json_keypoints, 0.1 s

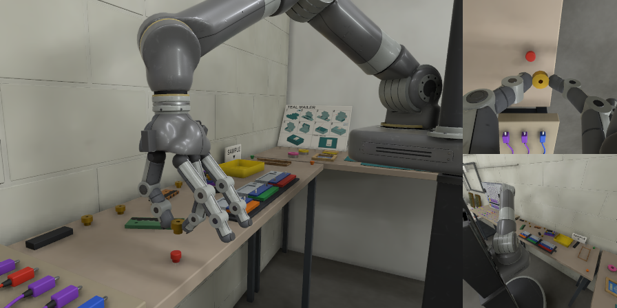R 262 640 891, -4 0 -100, -97 -22 4, 21, tips 0 -22 176, 30 111 167, 0 22 178, -30 111 167. Base. Camera -129 963 1085, 64 -75 -17, -76 -65 1
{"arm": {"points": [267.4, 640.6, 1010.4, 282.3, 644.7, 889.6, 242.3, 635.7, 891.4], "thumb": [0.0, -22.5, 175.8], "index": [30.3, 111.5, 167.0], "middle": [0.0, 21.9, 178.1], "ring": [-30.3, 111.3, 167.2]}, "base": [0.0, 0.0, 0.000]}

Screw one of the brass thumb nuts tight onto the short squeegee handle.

{"arm": {"points": [287.6, 584.7, 1011.6, 294.3, 586.5, 891.1, 269.2, 578.4, 892.5], "thumb": [0.0, -19.9, 174.4], "index": [30.3, 111.0, 167.3], "middle": [0.0, 17.5, 176.3], "ring": [-30.3, 111.4, 167.1]}, "base": [0.0, 0.0, 0.001]}
